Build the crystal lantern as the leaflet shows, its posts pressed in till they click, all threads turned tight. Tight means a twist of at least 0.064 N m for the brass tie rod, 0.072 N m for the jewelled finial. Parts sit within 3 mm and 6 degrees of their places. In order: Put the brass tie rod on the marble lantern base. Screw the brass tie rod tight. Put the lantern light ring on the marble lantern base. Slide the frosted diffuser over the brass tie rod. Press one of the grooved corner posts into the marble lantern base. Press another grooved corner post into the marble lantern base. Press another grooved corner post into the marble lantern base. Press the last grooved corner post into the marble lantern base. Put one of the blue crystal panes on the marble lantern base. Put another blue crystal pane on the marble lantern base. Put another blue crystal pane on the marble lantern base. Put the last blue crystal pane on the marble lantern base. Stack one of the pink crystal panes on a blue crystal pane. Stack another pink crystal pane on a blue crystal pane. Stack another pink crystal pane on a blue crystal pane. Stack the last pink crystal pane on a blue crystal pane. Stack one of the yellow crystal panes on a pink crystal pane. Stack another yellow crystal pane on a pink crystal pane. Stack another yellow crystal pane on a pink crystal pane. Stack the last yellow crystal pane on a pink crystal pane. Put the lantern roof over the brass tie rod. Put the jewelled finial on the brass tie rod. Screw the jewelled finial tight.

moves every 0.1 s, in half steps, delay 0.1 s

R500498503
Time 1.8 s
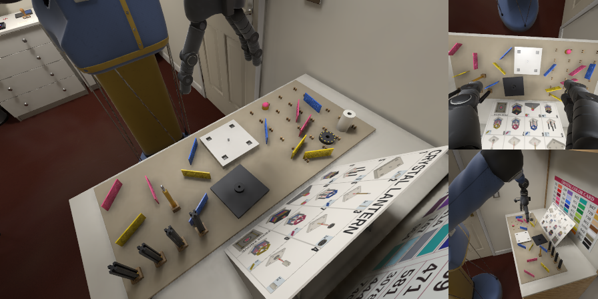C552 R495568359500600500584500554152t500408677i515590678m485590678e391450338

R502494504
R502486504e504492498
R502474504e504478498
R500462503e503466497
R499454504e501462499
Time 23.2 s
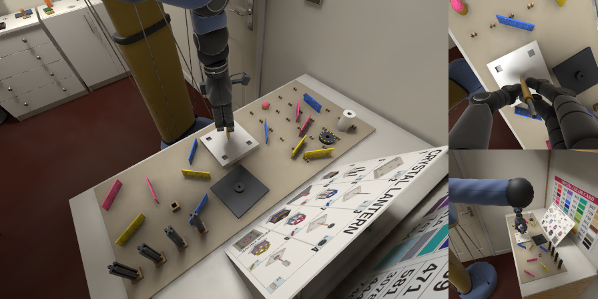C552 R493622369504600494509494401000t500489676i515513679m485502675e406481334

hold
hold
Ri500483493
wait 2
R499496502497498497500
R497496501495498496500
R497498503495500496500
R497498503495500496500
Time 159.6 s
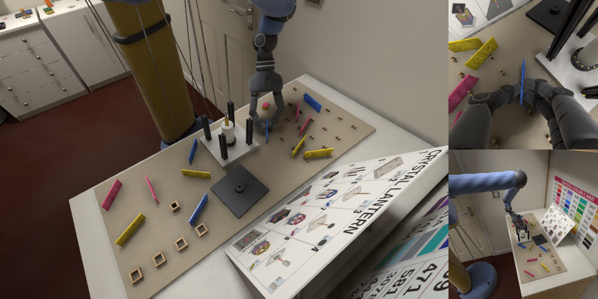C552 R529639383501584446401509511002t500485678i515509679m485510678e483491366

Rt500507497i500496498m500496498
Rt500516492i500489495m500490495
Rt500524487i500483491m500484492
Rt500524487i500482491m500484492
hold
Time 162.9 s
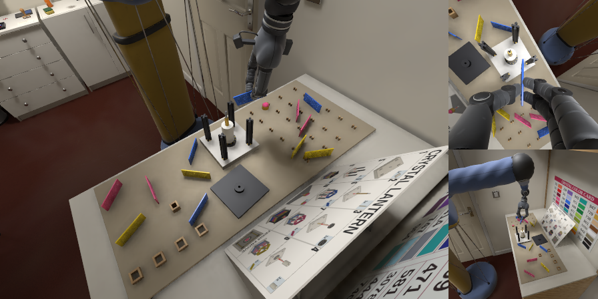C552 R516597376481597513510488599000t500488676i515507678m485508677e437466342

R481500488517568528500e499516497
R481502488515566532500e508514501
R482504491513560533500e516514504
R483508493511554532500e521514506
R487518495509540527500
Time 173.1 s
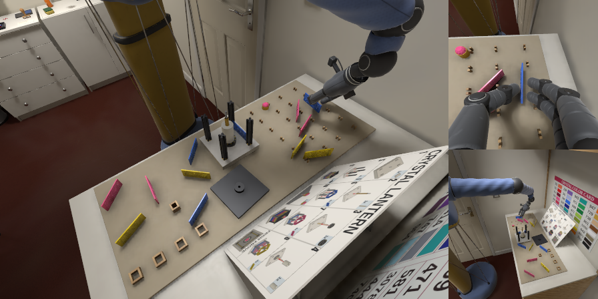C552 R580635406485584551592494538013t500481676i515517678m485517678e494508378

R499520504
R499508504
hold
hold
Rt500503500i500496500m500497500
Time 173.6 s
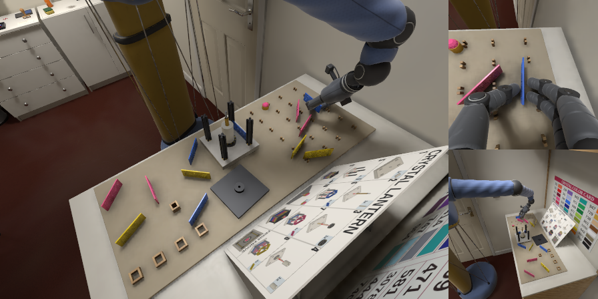C552 R580640406485584551593494537013t500481676i515517678m485517678e495512380

Rt500504500m500496500
Ri500496500
Rt500504500i500495500m500495500
Rt500504500m500495500
Rt500504500i500495500m500495500
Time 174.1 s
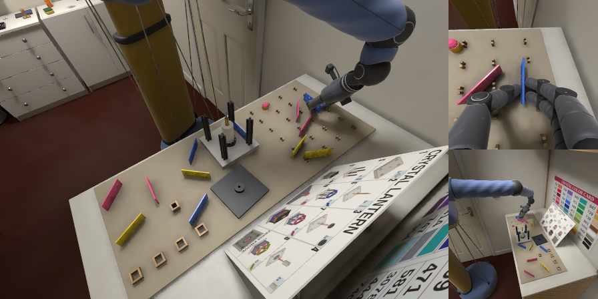C552 R580640406485585551592493537006t500486676i515512678m485515678e494511380

Rt500504500i500496500m500494499
Rt500499500i500499500m500493499
Rt500501500i500499500m500497499
Rt500509496i500492497m500491497
Rt500518491i500486493m500485493
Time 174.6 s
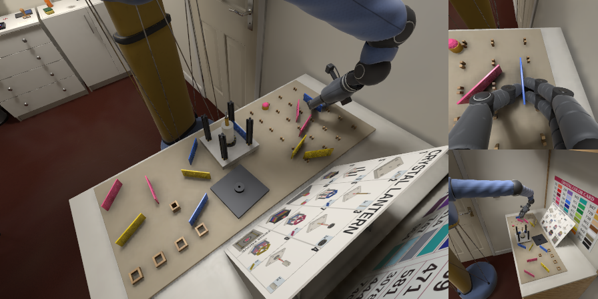C552 R580640406485585551592493537002t500488677i515509679m485514679e494511380

Rt500523488i500481491m500480491
hold
Ri500482491
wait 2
Rt500516492i500486494m500485494
Rt500511495i500490496m500489496
Rt500508497i500492497m500492497
Rt500506498i500494498m500494498
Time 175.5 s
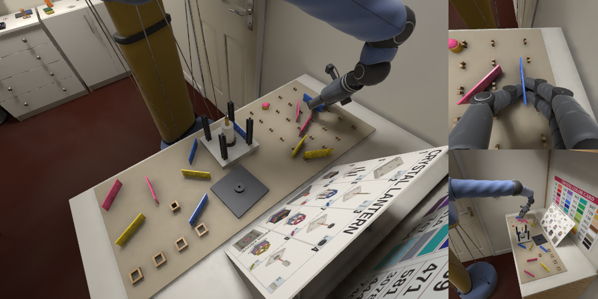C552 R580640406485585551592493537000t500490676i515508678m485512678e494511380

Rt500505498i500495498m500495498
Rt500504498i500496498m500496498
Rt500503499m500497499
Ri500497498
Rt500502499i500498499m500498499
R499498504t500501500i500499500m500499500
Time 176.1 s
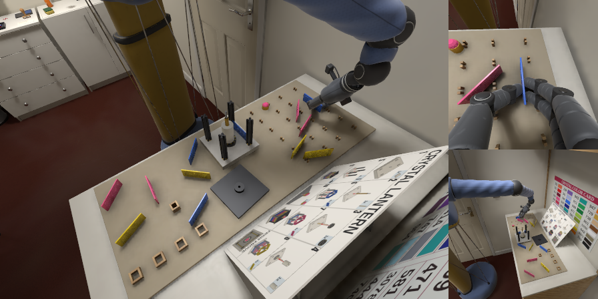C552 R580640406485584551593493537000t500489676i515509678m485513678e494511380

Rt500499500i500501500m500501500
R499496504t500498500i500502500m500502500
Rt500497500i500502500m500503500
Ri500502500
Rt500504500i500495500m500495500
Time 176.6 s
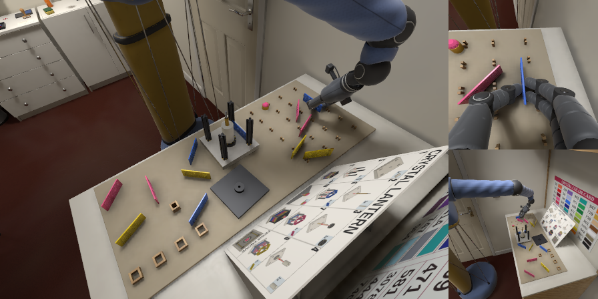C552 R580640406485585551593494537004t500487676i515511678m485515678e495511380

hold
Rt500505500m500494500
Rt500504498i500496498m500496498
Rt500513494i500490495m500490495
Rt500521488i500483491m500484491
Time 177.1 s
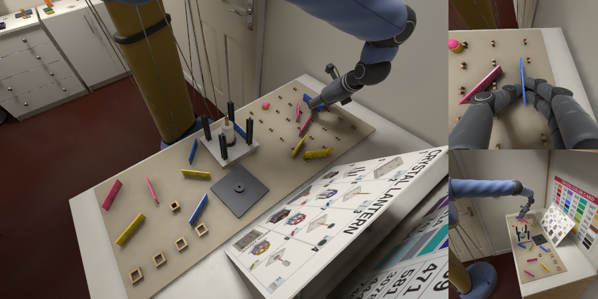C552 R580640406485585551593494537000t500488677i515509679m485512679e495511380

Rt500523487i500481490m500482491
Rt500523488m500483492
Ri500481491
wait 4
R496498505
hold
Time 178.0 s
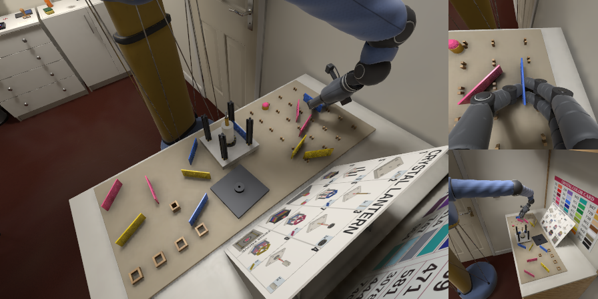C552 R580640406485585551593494537000t500490676i515508678m485511677e495511380

hold
R499498502
hold
R499496504
R499488504
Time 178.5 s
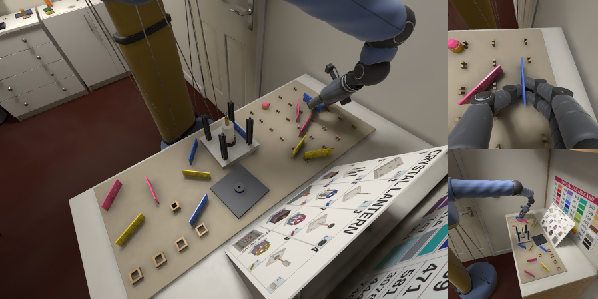C552 R579640406485584551593494537000t500490676i515508678m485511677e494511380

R497476503
R496458500500502500500e496474490
R487446495497506501500e478462474
R468436483495516502500e448456442
R448430473493526501500e411460415
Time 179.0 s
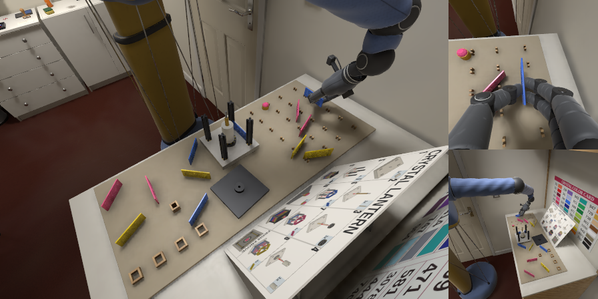C552 R578631405486585551594494534000t500490676i515508678m485511677e491506375

R435436463491532501500e388474408
R428446458492534499500e382482412
R428458460494536500500
R426462458496538500500
R423468456496540500500
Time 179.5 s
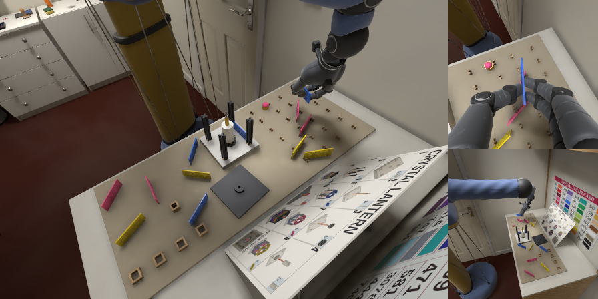C552 R561617395501589545600496505000t500490676i515508678m485511677e461497351

R417470454496542500500
R412470450498544499500e356504451
R410470449499546497500e348500459
R409470448501548496500e343502467
R409470448504548495500e341506477
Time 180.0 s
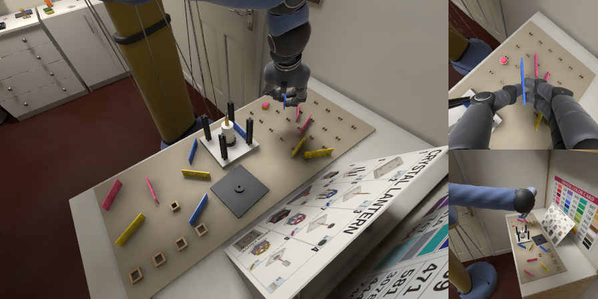C552 R539610381520590538594494465000t500490676i515508678m485511677e422498337

R408470446507548494500e337506487
R409470447507546494500e340500496
R408470446509546493500e338500506
R406470445512548492500e336498516
R409474448512546492500
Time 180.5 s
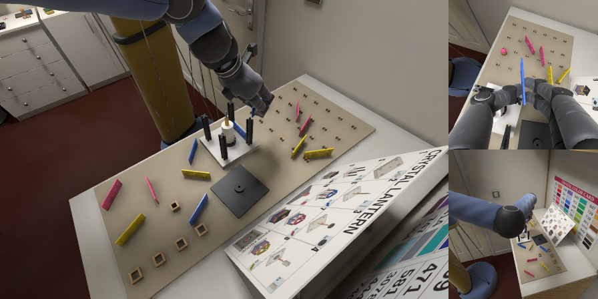C552 R514603366540587530569493428000t500490676i515508678m485511677e380497335

R417482454512540492500
R438496467512530492500
R456514476509520495500
R478522489505512498500
R493522497
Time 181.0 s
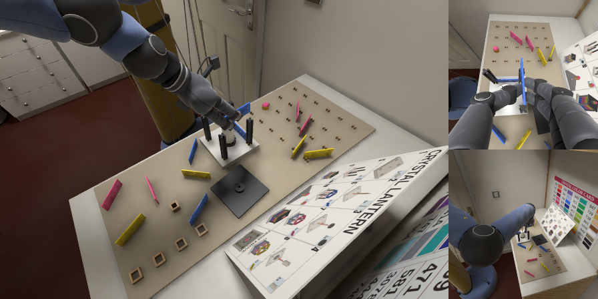C552 R497602356553581524545497411000t500490676i515508678m485511677e349497341

R499516502i500480490m500484493
R499508504
hold
hold
hold
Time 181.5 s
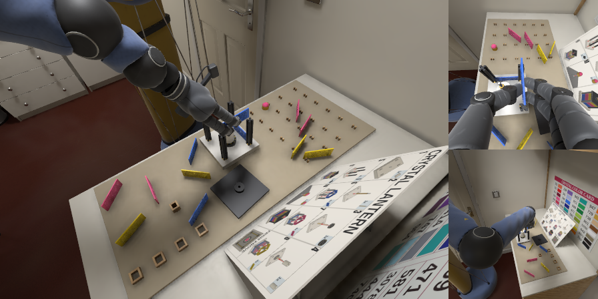C552 R497606355553581524544497410000t500490676i515508678m485511677e348499341

hold
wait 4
R499500502
R497504501
R497504501
R499504502
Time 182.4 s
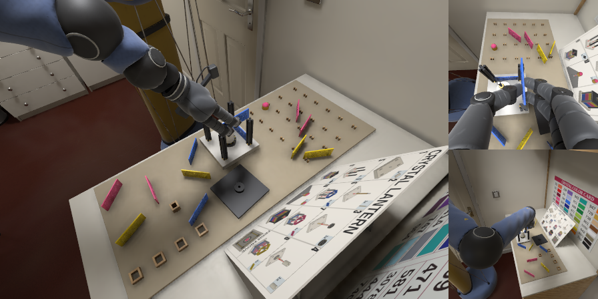C552 R497606355553581524544497410000t500490676i515508678m485511677e348499341

R501504503
R499504502
R497502501
R496500500497500501500
R497498503496500505500
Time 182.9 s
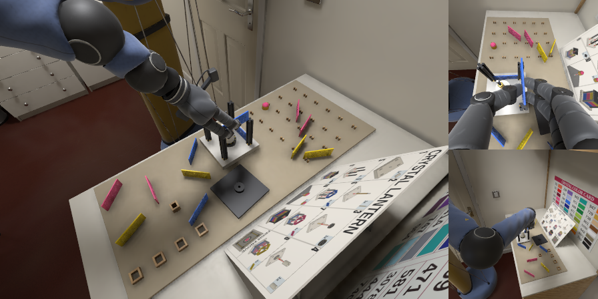C552 R497608355553581524544497410000t500490676i515508678m485511677e348499341

R499498504495500507500
R500500504494500509500
R503502503494500509500
R501502503
R500500504
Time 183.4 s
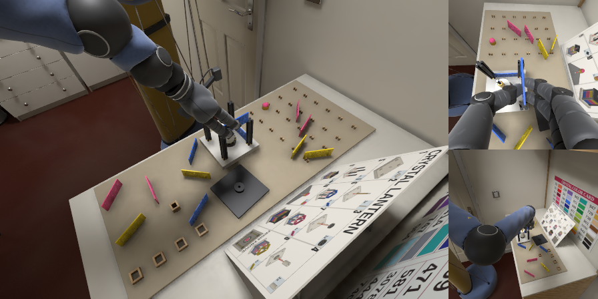C552 R497609355549585521545496411000t500490676i515508678m485511678e352499340

R499498504
hold
hold
R499506504
R499518504e507504499
